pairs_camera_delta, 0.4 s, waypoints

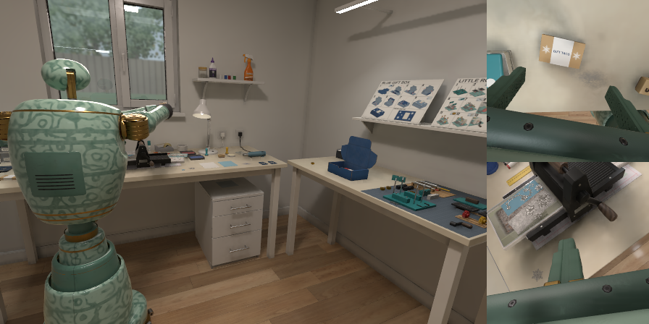R -698 -114 1507, 1 50 87, 100 4 -3, 0. L -1261 -16 1383, -4 95 32, 99 -1 17, 110. Base. Camera 501, 4 -97 -26

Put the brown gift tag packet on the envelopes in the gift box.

R: position x=+0 y=+0 z=+1 | L: position x=-23 y=+84 z=+39 rotation rx=-3.8 ry=-0.3 rz=-0.7 | base forward=+0 left=+0 turn_left=+0.0
